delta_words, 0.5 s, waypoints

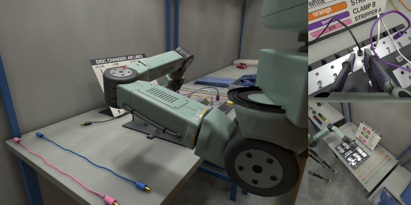R 52 281 944, -25 83 50, 88 -1 47, 24. Base. Camera 362, -1 31 95, 100 2 0

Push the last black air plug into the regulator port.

R right 14 up 115 near 26 tipnear 10 cw 29 tipright 2 B500500500
